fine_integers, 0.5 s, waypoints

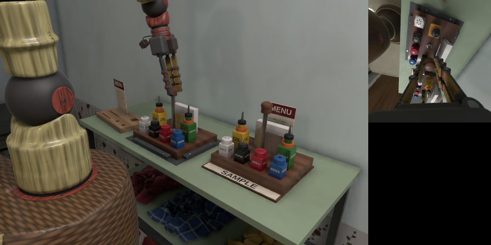R 509 11 206, 3 -22 -98, 99 11 1, 30. Base. Camera -282 -547 460, 78 50 -37, 54 -84 1
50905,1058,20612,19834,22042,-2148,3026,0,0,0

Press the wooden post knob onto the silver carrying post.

50957,1047,20307,19895,22122,-2142,2085,8,2,1
